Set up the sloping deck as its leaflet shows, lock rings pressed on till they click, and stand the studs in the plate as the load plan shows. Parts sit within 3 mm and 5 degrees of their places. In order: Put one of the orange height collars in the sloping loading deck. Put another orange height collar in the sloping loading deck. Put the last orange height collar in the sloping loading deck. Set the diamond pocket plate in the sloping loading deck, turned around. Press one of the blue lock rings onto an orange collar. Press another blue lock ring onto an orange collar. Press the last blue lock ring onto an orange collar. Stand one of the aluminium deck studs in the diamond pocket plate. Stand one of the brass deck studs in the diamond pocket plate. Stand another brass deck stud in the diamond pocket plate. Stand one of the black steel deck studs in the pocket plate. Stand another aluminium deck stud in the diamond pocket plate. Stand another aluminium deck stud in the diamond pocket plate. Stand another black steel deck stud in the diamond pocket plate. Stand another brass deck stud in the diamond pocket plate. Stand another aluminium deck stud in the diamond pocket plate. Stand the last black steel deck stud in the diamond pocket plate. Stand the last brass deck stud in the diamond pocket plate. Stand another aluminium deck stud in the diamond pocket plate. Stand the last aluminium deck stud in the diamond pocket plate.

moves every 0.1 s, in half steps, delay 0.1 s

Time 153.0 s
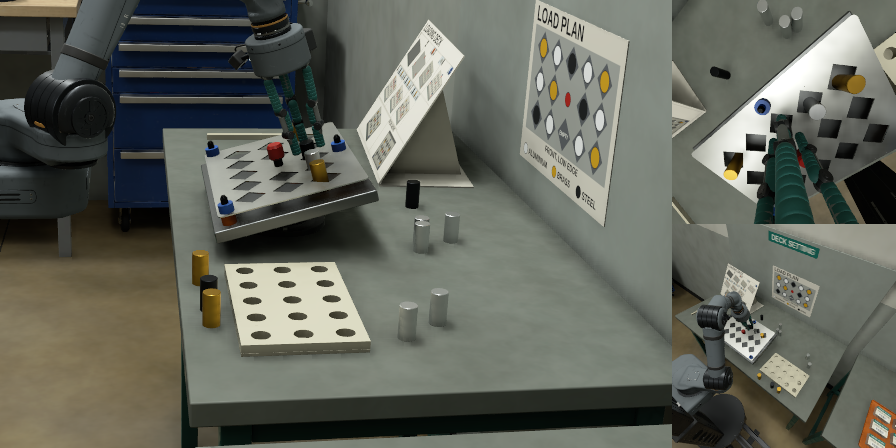C519 R492621721531595510522503403035e429534678

R554452464499506511500
R585476457499510514500
R598496454499510514500e584534512
R599510451498510513500e594544514
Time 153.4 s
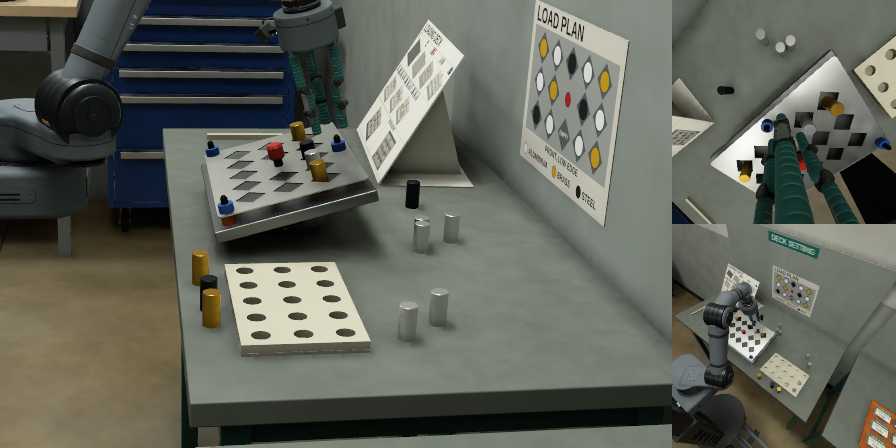C519 R504612714524597509517505402038e435534677

R597520452499510511500e599548513
R598534456499508511500
R595544456499508511500
R591550457498510510500
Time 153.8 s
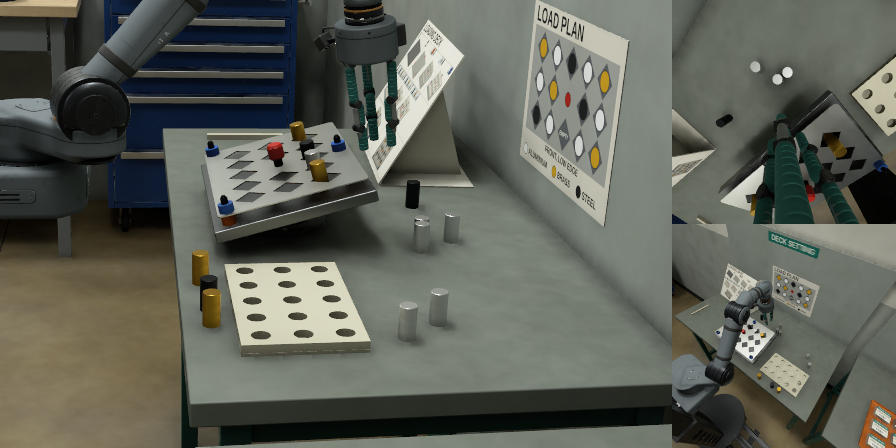C519 R524617704514599508511506401038e456544680

R585552460500508508500
R564556472500506506500
R542558484
R522550494499502499500
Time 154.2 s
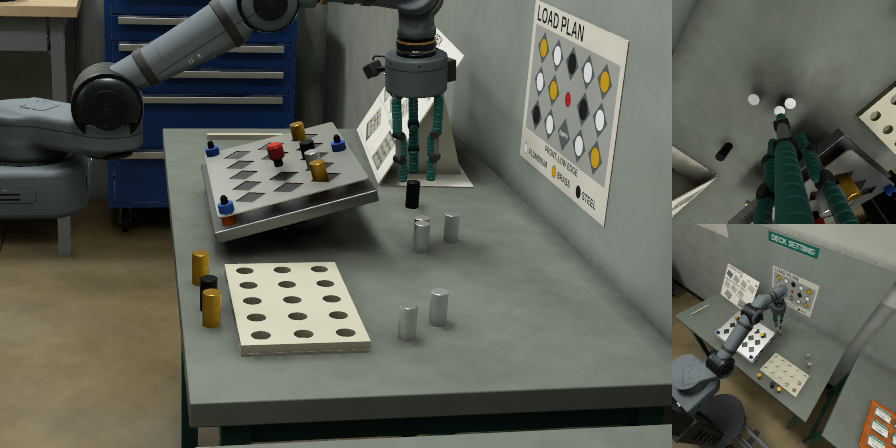C519 R540629697507599507505507400038e476559682

R510538499
R504522502
hold
hold
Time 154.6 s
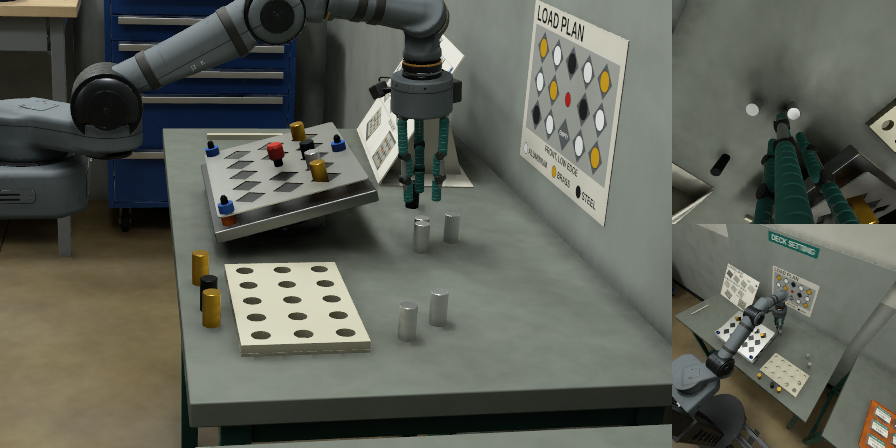C519 R542636697508599507504506400038e479563682

hold
hold
R500522503
R503542506
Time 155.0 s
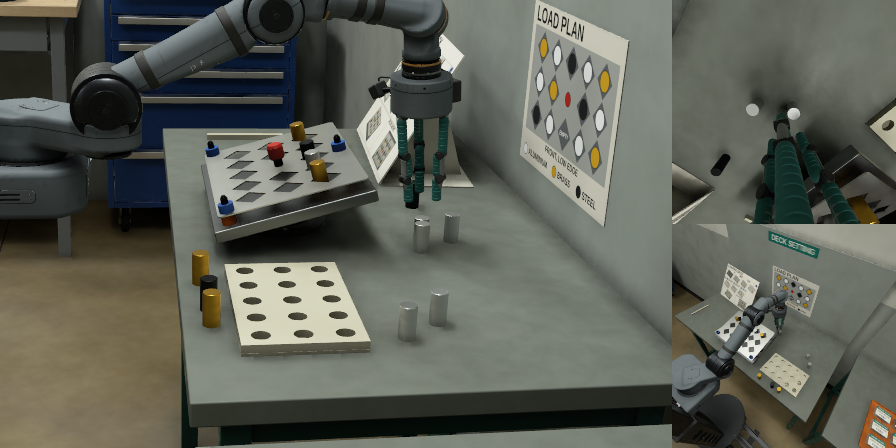C519 R542636697508599507504506400038e479563682

R504550507
R504546504e506526497
R503538503
R503530500
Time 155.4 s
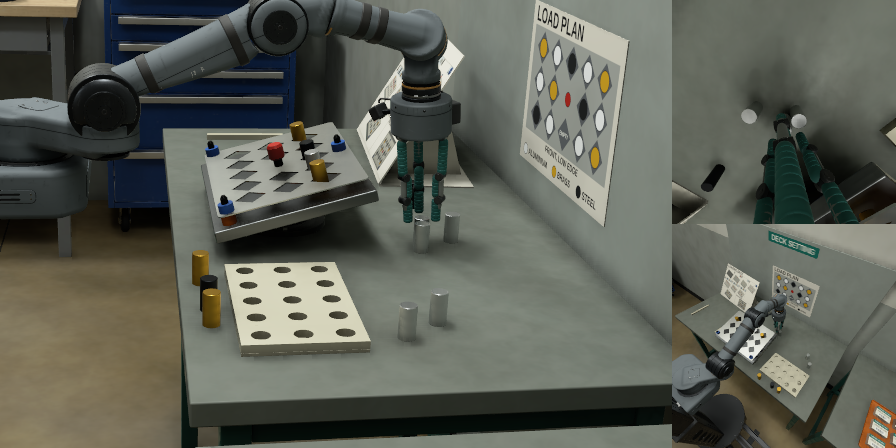C519 R543646698508600506504506400038e480567682

R501518501
hold
R500500500
R500500500500500500477
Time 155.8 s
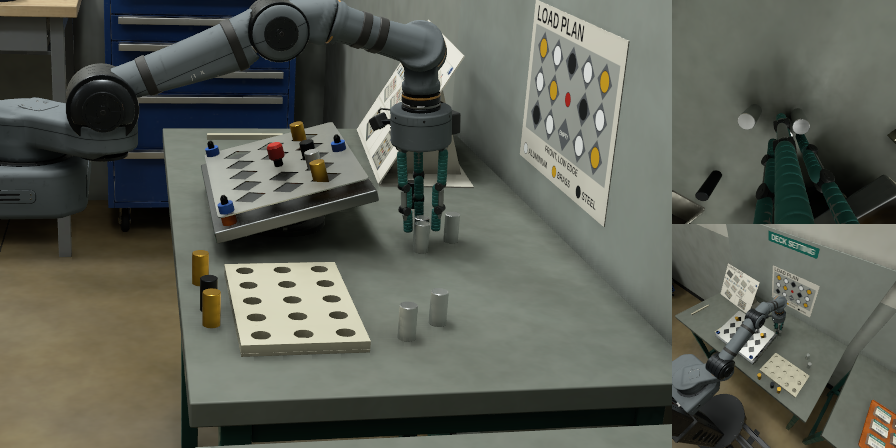C519 R543649698508599507504506400038e480570682

hold
hold
hold
hold
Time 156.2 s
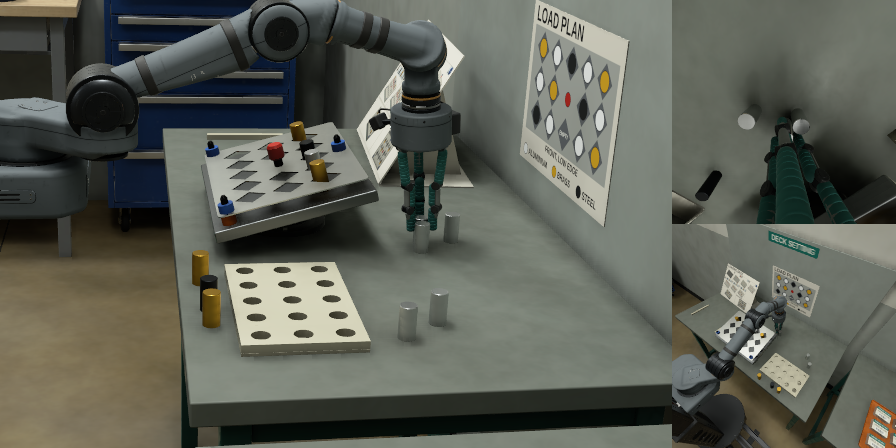C519 R543649698508599507504506400025e480570682

hold
hold
hold
R496464498
R490428501
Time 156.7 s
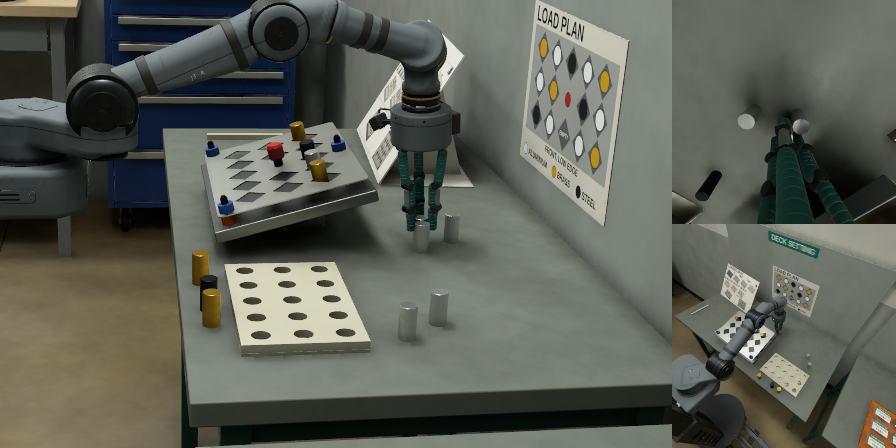C519 R543649698508599507504506400024e480570682

R474408510500500497500
R459408521500500494500
R448410532500500494500
R436416540500500494500
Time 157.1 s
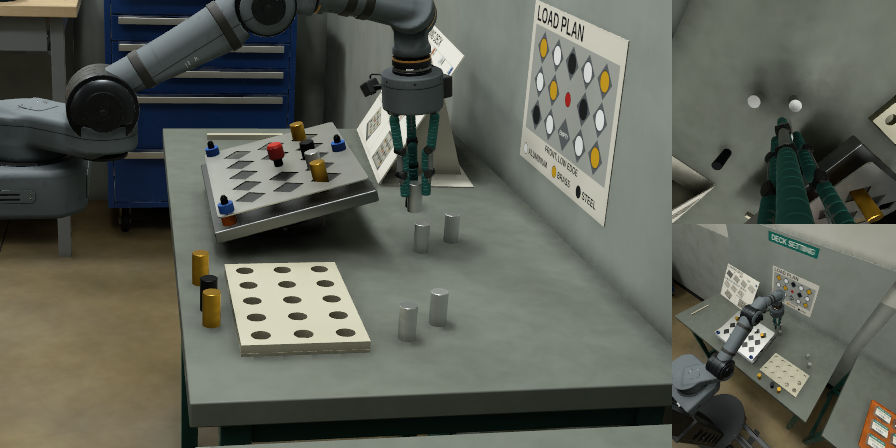C519 R538632700511599507504506400024e473558682

R431424546502500493500
R430426548502500493500e428450501
R427432548502500493500
R423440552502500493500
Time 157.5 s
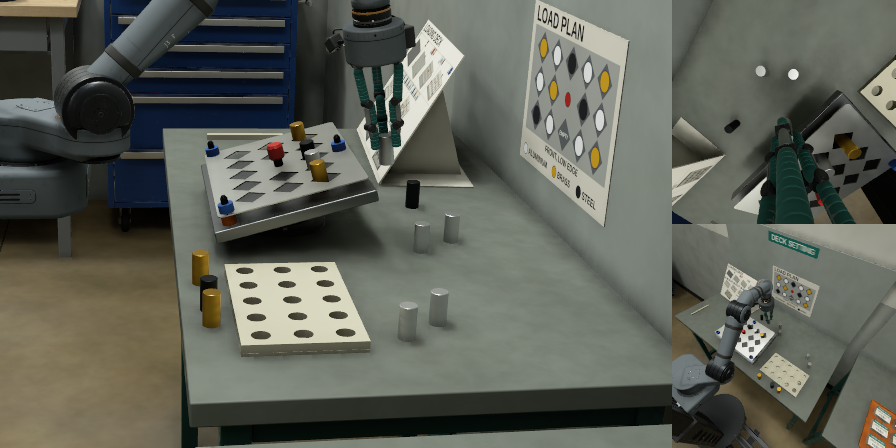C519 R524615709517598508505507400024e457545682

R417452557503500492500
R414464560502498490500
R411480560502498490500
R409494561502500490500
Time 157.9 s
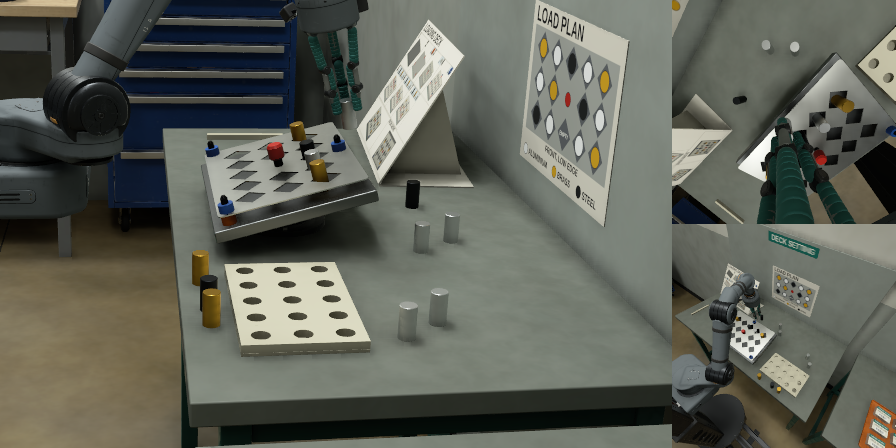C519 R507605721525596509506508400024e440536682

R415510561502500490500
R428524558502500490500
R459542541
R490552522
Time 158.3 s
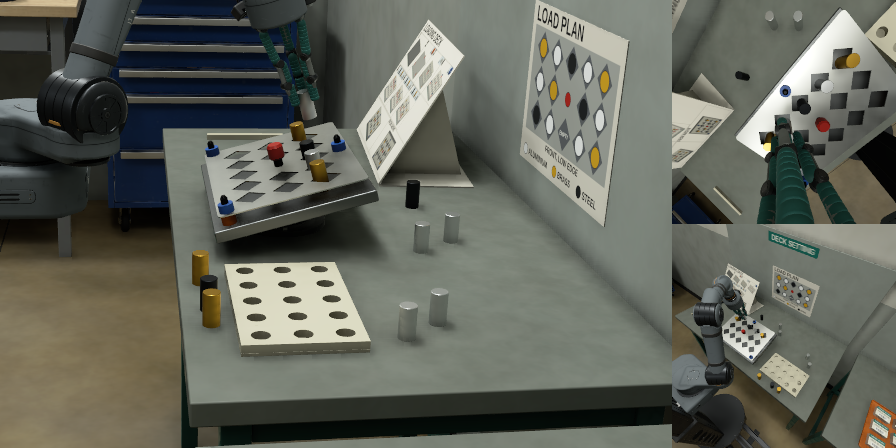C519 R489606733533594510506508401024e428532682

R509552510
R511540506
R506522503
R501506501501498499500
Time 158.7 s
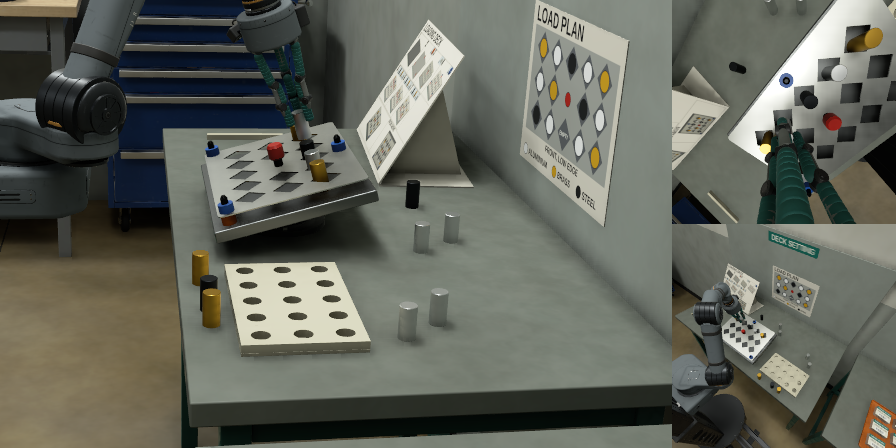C519 R489617737533594510506509401024e430534685

hold
hold
hold
R504512499498502504500
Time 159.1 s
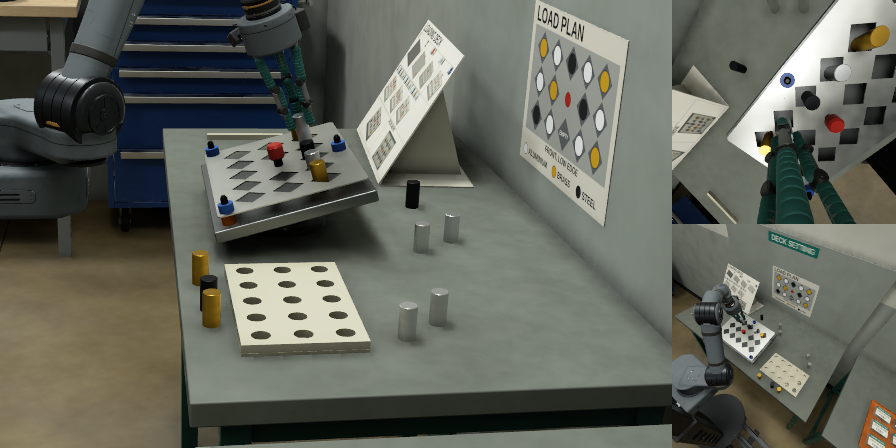C519 R489618737533594511507509401024e430534685

R510526499497502508500
R510534499
R506532500
R500522500
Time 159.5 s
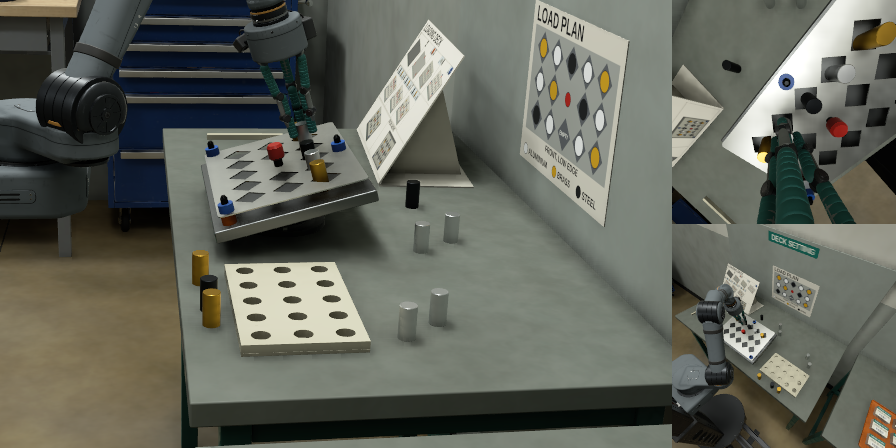C519 R491622737529595509505508400024e433536688

R500516500500500500514
R500510500500500500510
hold
hold
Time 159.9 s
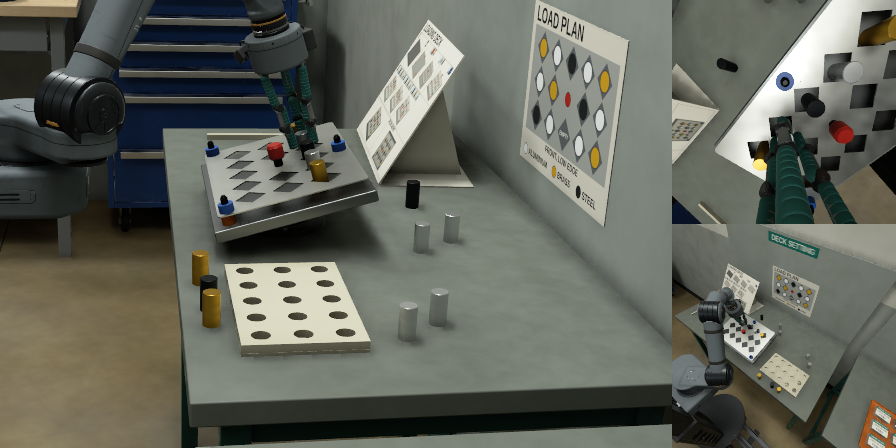C519 R491626737530595509505508400031e434537689

hold
hold
R492468497
R488436490500500500503
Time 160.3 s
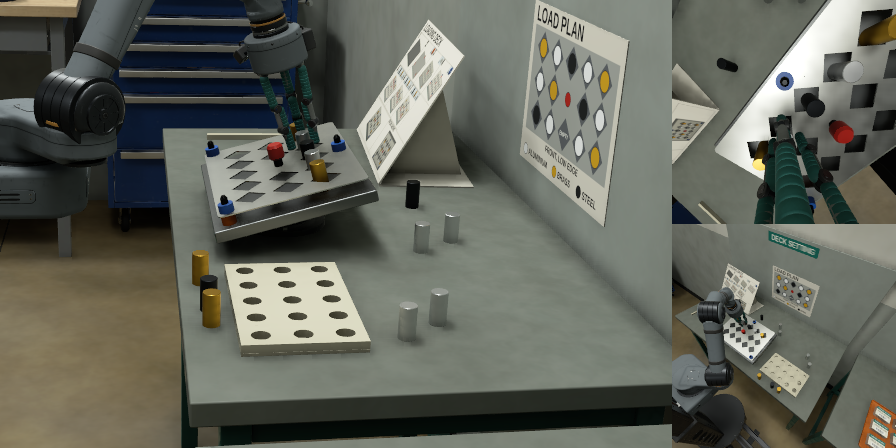C519 R491626737530595509505508400035e433537689

R513432469497500503500
R545452448494502508500
R574476435492502512500
R585492433491500511500e562524503
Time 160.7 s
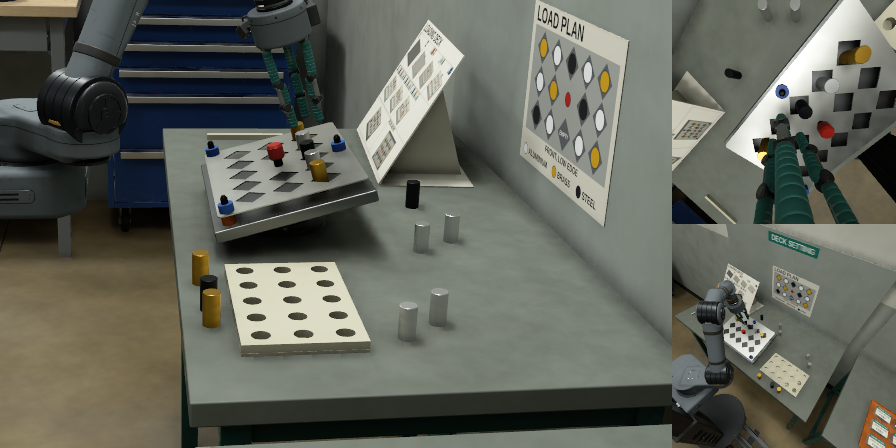C519 R493614731528596508505506400038e433534684

R587502432491500511500e572532505
R585508430491502511500
R587518432492502510500
R585528433491502508500
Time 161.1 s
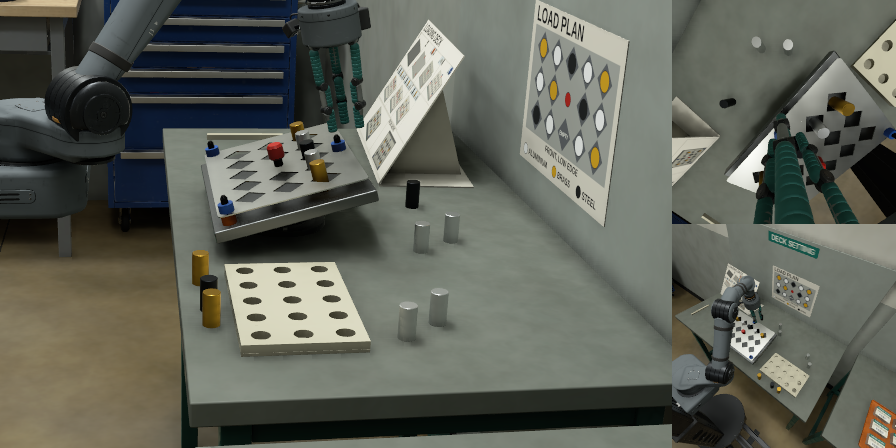C519 R511613716519598502504501400038e448540685

R582534433491502508500
R581540434491500508500
R581544437491500508500
R576546441493502507500
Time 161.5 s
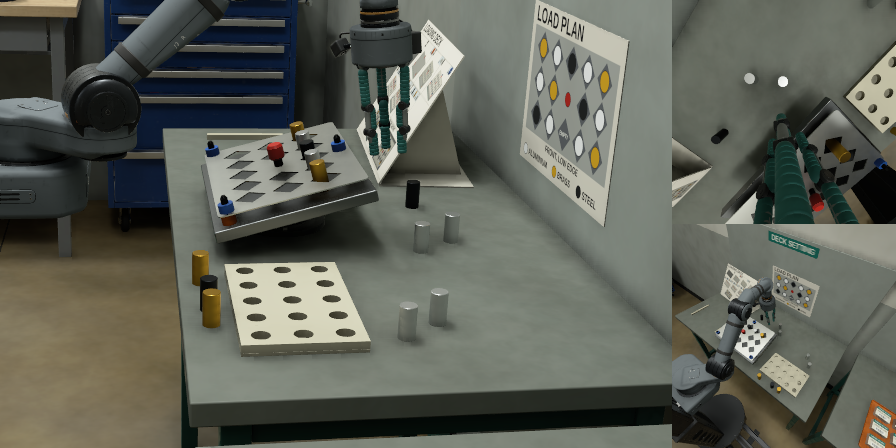C519 R529620702511599496504496400038e466550686

R559550455493502504500
R537552469496500501500
R518546484
R507538493
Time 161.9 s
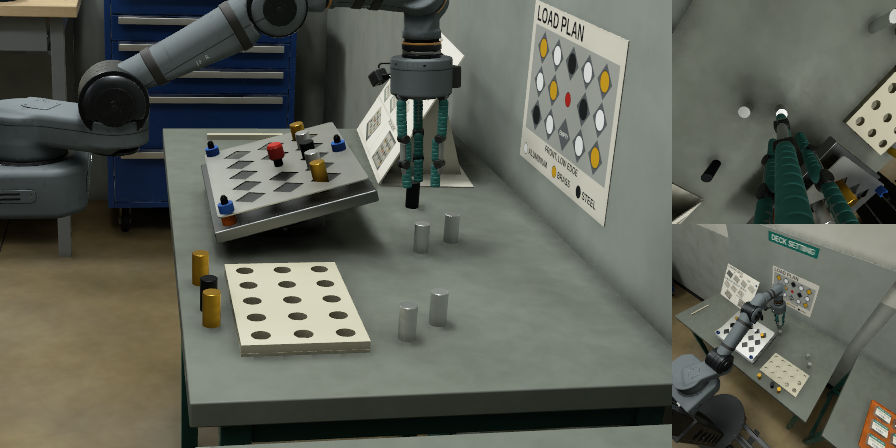C519 R541630693505600493504492400038e480562688

R503522500
hold
hold
hold
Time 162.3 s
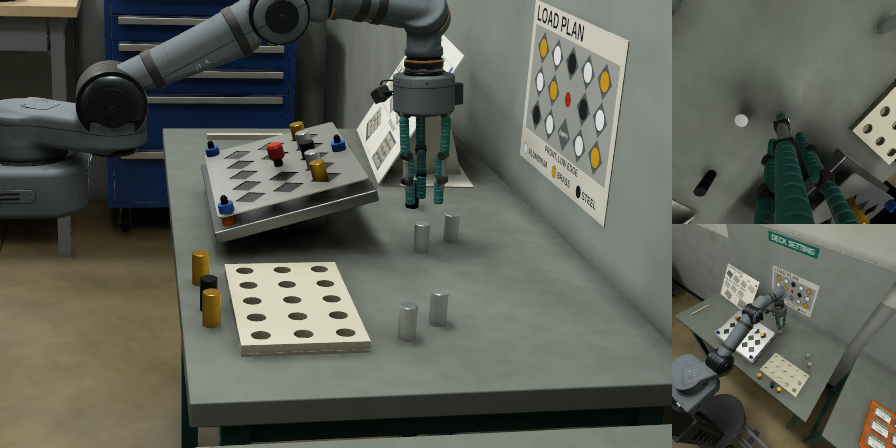C519 R542636692506599492504492400038e480564687

hold
R500500500
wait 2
R500522500
R499542501e502520493
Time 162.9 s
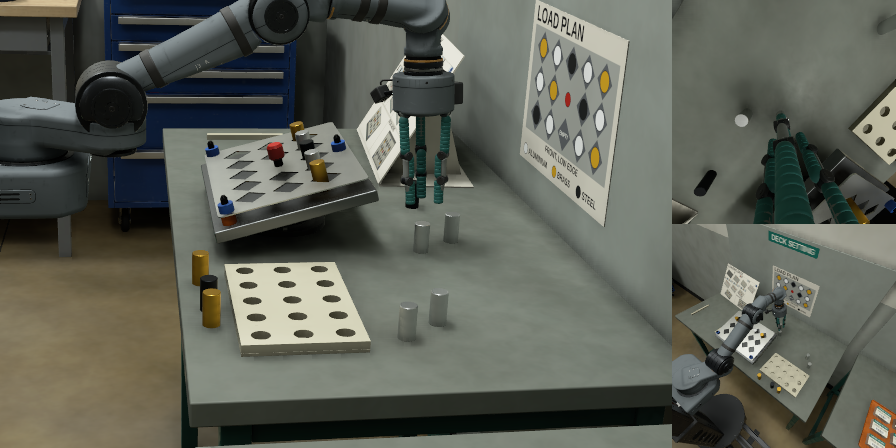C519 R542636692507599492504492400038e480564687

R500550500
R503544497
R502540496500500500500
R501534499
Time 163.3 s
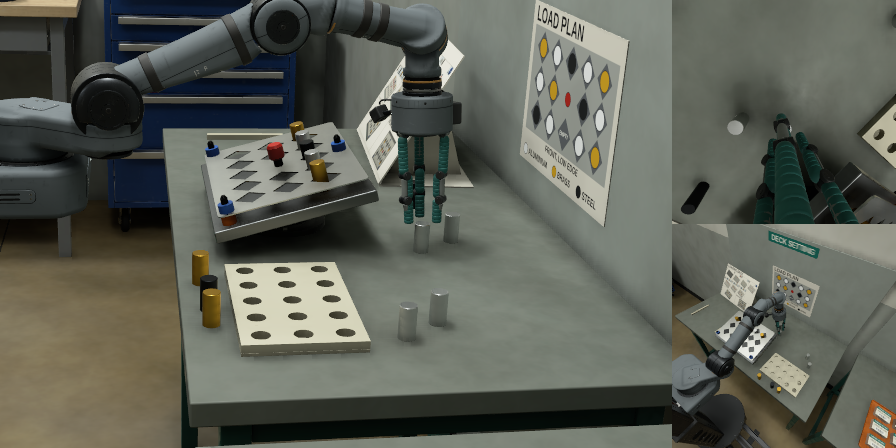C519 R542645691506599492503492400038e481568685

R501520499
hold
hold
R500498500500500500477
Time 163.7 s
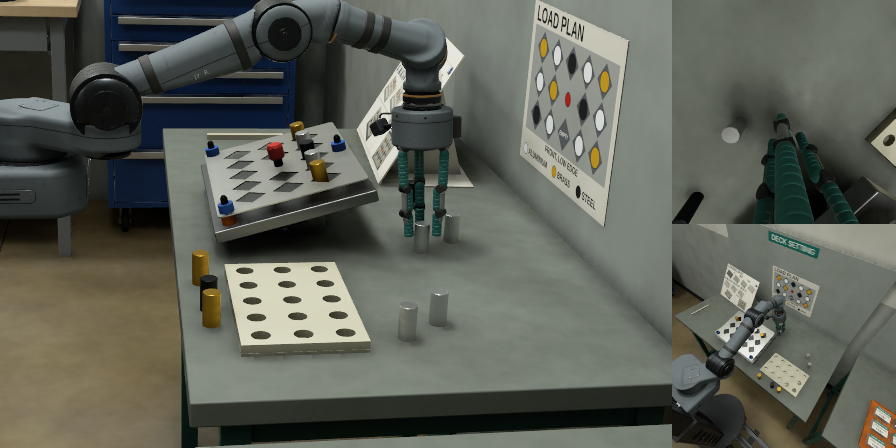C519 R543650691506599492503492400038e481570685

R500500500
hold
hold
hold
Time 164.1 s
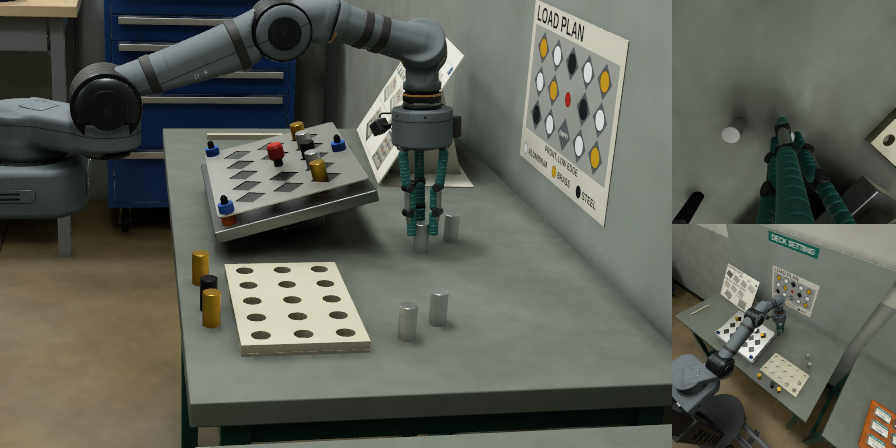C519 R543649691506599492503492400025e481570685

hold
hold
hold
R497466503
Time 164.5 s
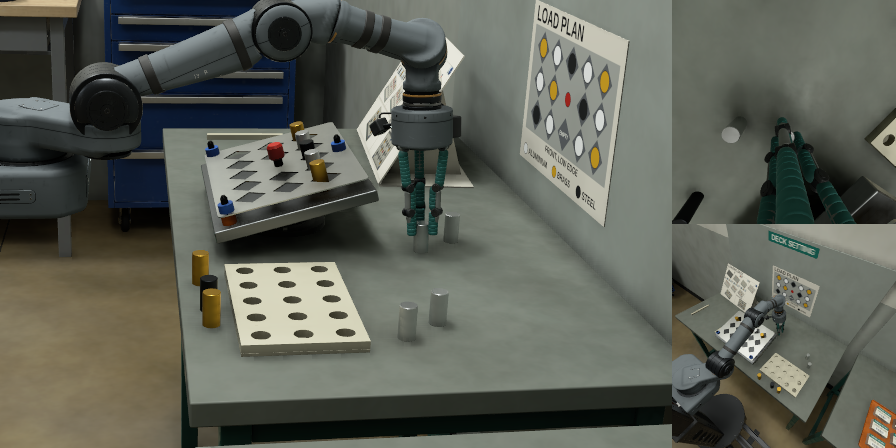C519 R543649691506599492503492400025e481570685

R493430504
R483404505499500499500
R469400504499500499500
R452404503500500497500
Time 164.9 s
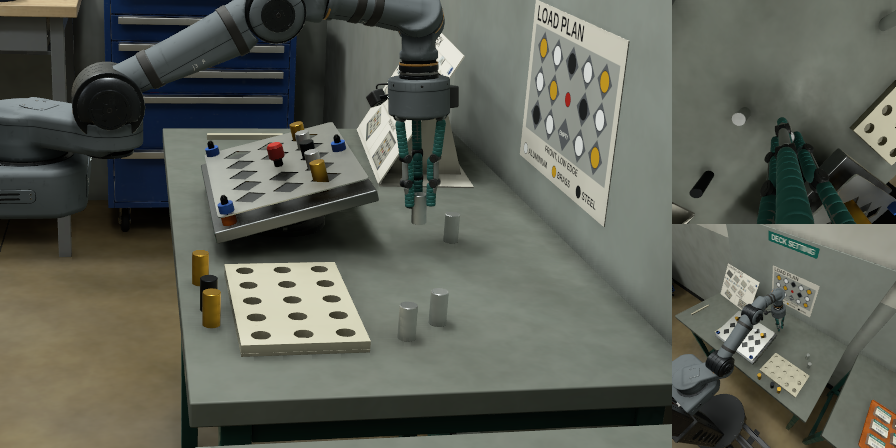C519 R540634692507599492504492400024e479563686

R438410500502500493500
R425418495502500490500e412430466
R417424495502500493500
R411434495502500493500
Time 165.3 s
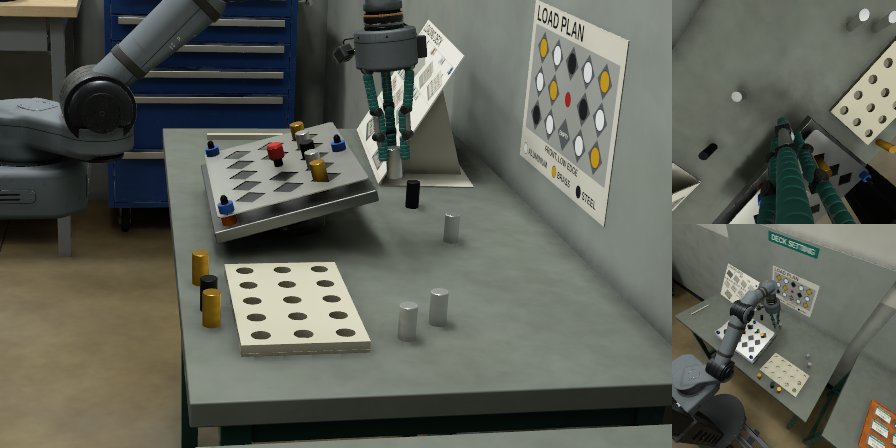C519 R526616692514599492503492400024e463548681

R405444497502500493500
R398456495503500492500
R394472494503500492500
R393492495502502490500
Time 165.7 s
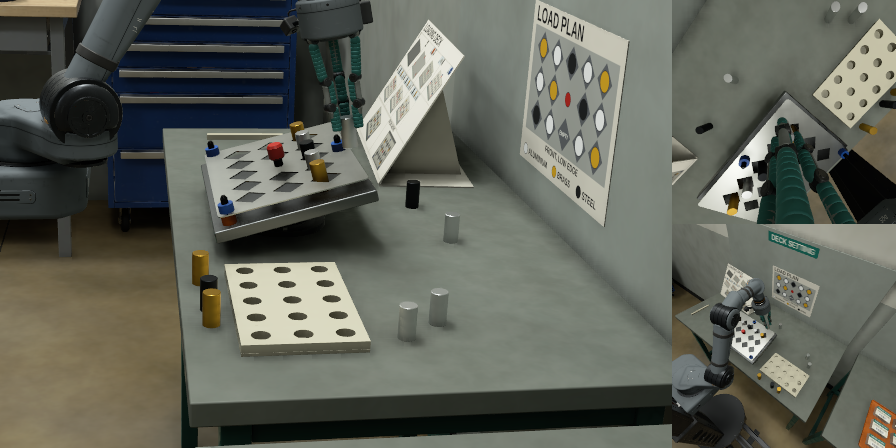C519 R506605691522597494503493400024e440535673

R393508495502502490500
R400526494503500492500
R415540493503498492500
R452552495
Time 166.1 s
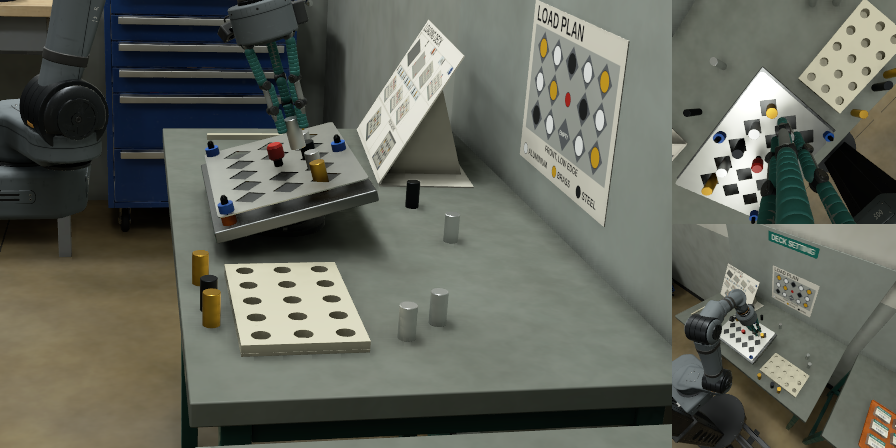C519 R484609689531595495502494400024e416528663

R486556497
R507552499
R511540498
R506520500501500499500
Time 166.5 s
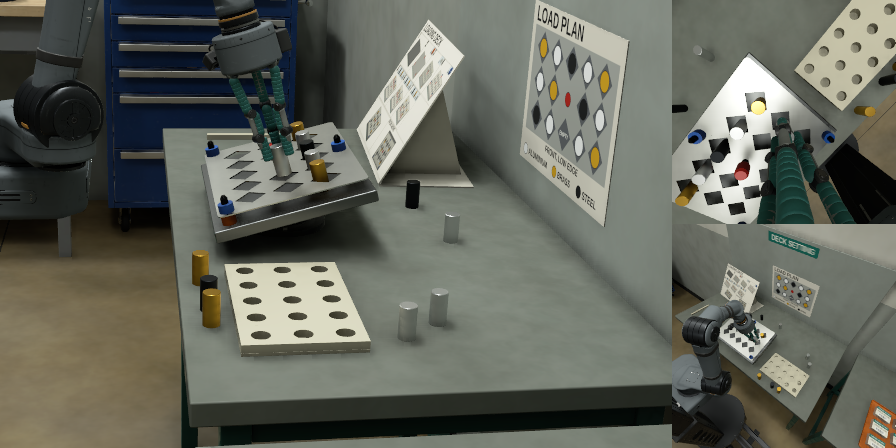C519 R482620689531595495502494400024e414528662

R501506501
R500500500
hold
hold
R503512500503500506500
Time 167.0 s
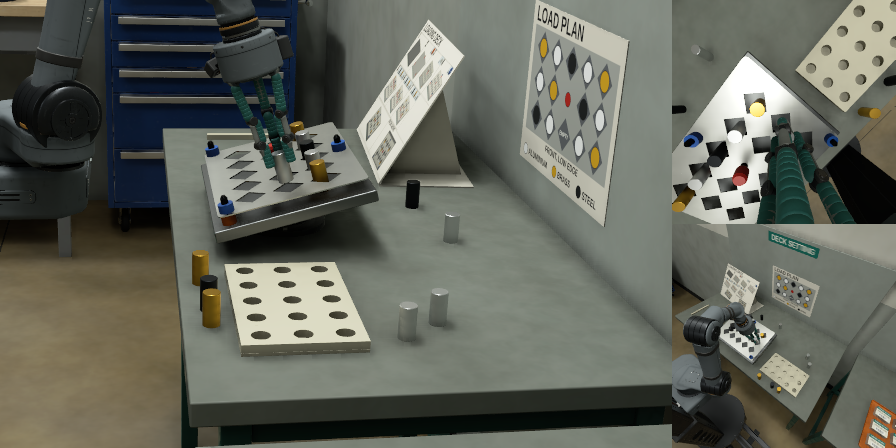C519 R482622689532595496502495400024e415528662

R504528502505500509500
R504534502504500507500
R503530500
R500524500
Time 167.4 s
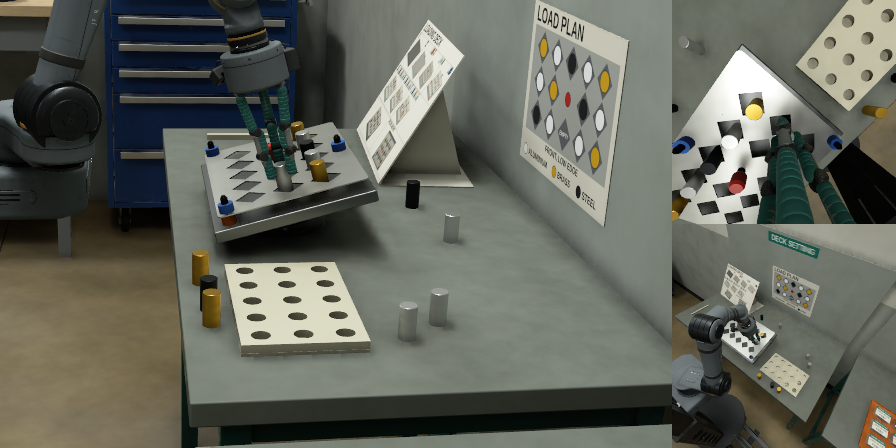C519 R483627689527596498502497400024e418529664

R500520500501500499514
R500510500500498500511
hold
R500500500500500500500
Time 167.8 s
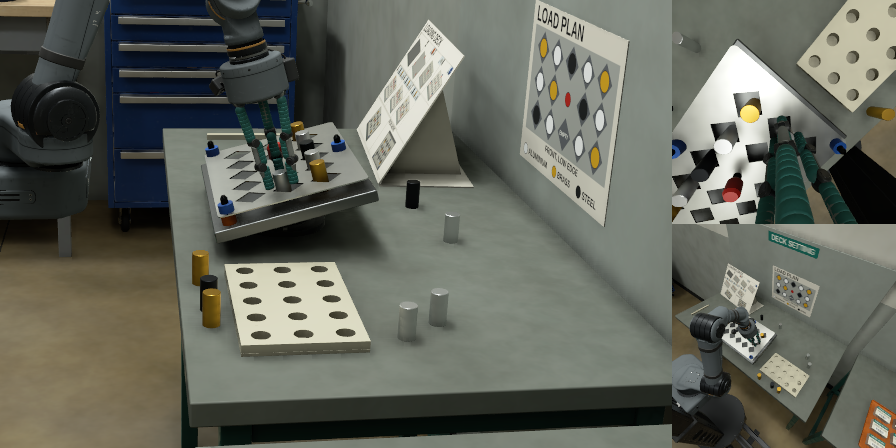C519 R483630689527596498503498400034e420530664

hold
hold
R492468500
R482440495
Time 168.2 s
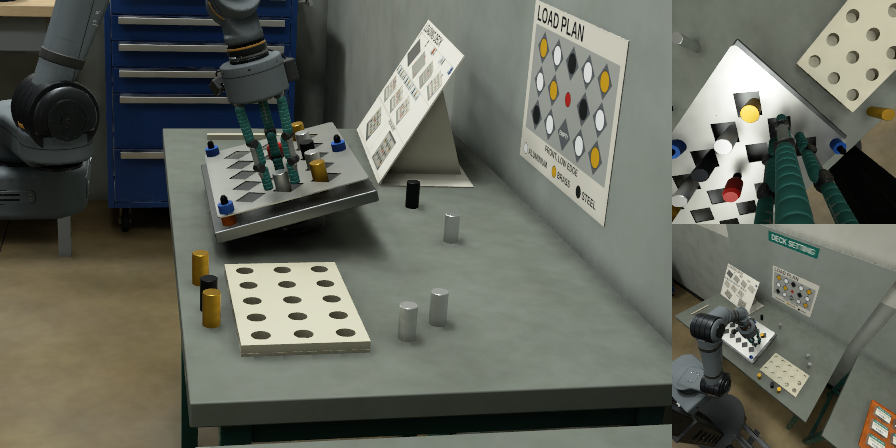C519 R483630689527596498503498400035e420530664

R473440468501500504506
R469462433501500510500
R470488408501500513500
R471506400501500513500
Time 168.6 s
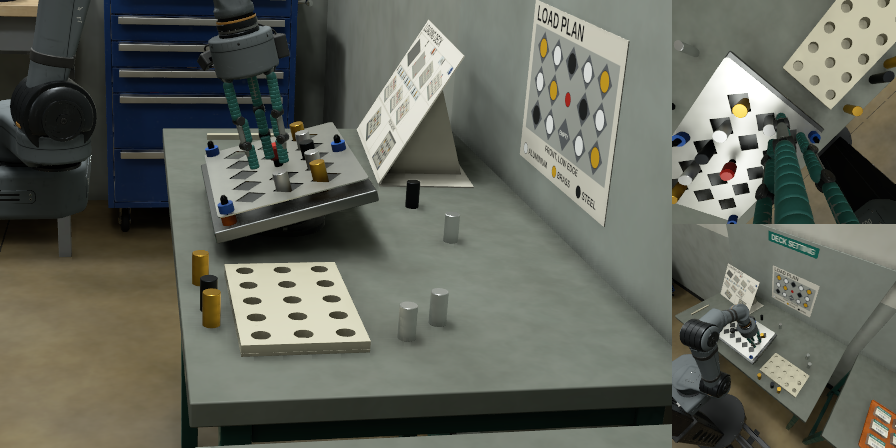C519 R477619680524597500503499400041e411528658

R471514397499500514496
R471514397498500513500
R472516398498500513500
R471516397499500511500
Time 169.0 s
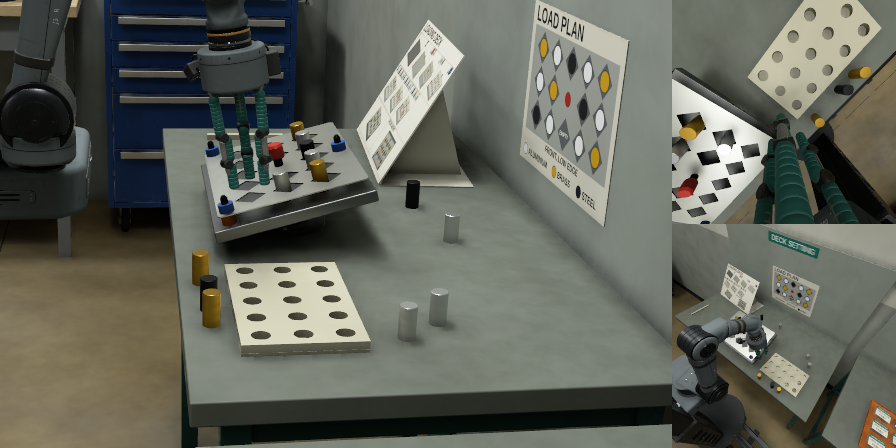C519 R471622658515599500504499400037e407527652

R472514395501500513500
R471514397499500514500
R472516398498500513500
R473518403498500513500e516514461
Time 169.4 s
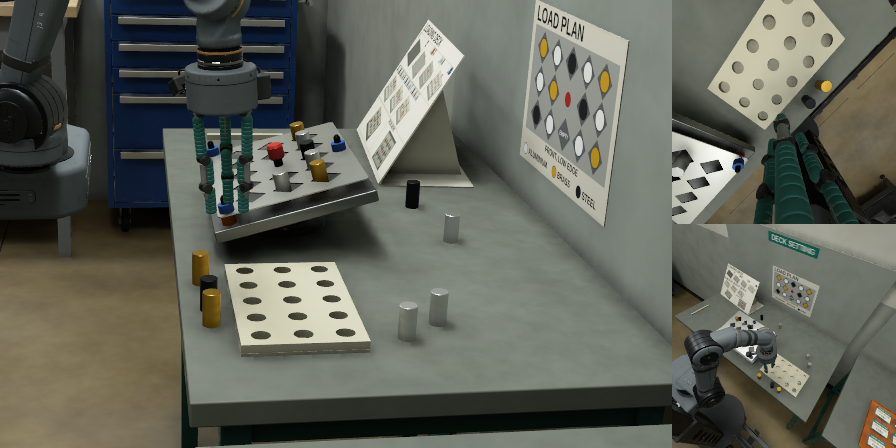C519 R464625636505600501504501400037e408529646

R479528427
R488540457498500504500
R496544484
R500538497
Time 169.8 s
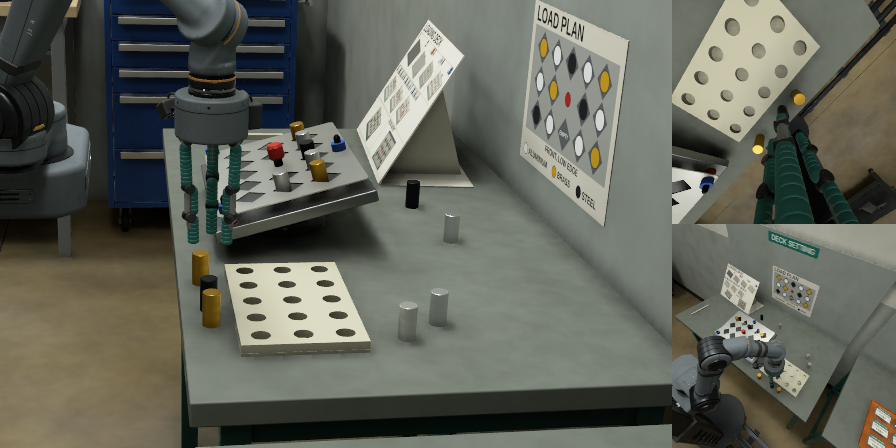C519 R461632623500600501504501400037e412532639

R499520499
R500506500
hold
hold
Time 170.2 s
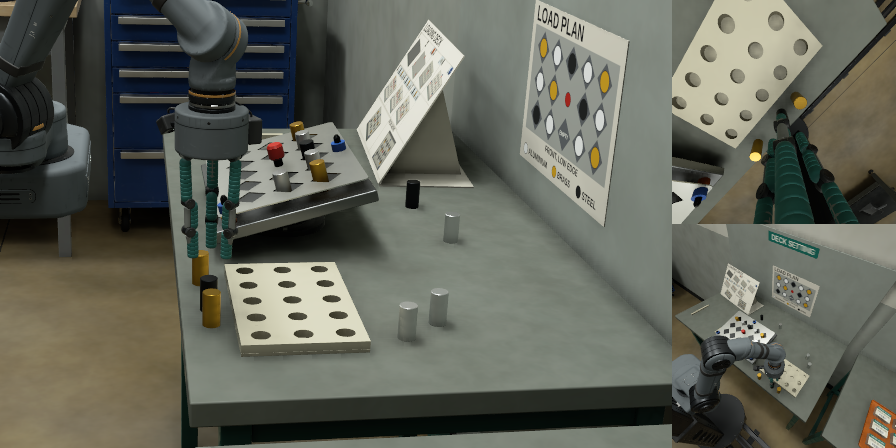C519 R461636622500600501504501400037e414533638

hold
hold
R499522501499500501500
R497544503
R497552503
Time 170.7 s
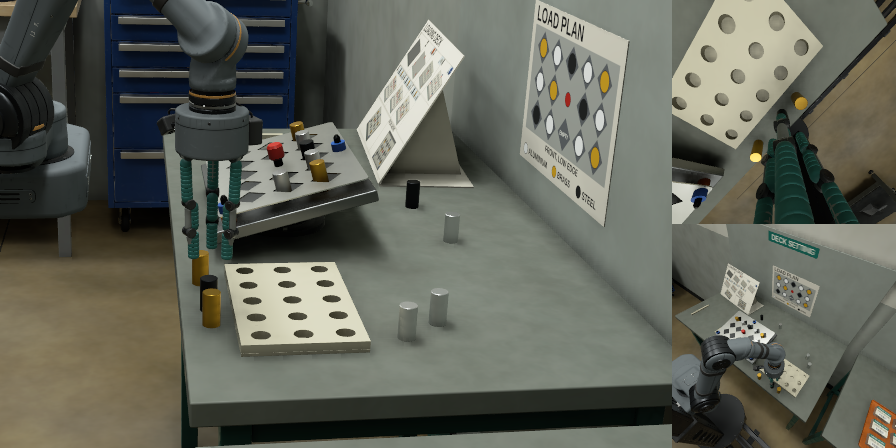C519 R461638623500600500504500400037e415533638

R497548500
R499540501
R500532500
R500518500
